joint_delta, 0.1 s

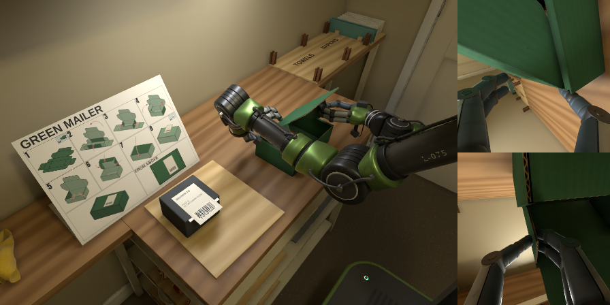R joints -27 -21 111 -83 -51 -8, 531 -121 129, 96 27 -11, -27 96 1, 0, tips 0 -8 144, 12 5 146, -12 6 145. L joints 0 29 71 24 -92 -109, 629 56 98, -17 -86 -48, 38 40 -84, 81, tips 0 50 145, 12 -48 147, -12 -48 146. Torso joints 662. Base. Camera 191 731 720, 49 -55 -68, -74 -67 1

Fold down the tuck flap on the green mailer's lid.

R501500499497501503500t500514494i500483491m500490495 L501498504500499500501t500501500i500500500m500500500 B500500500
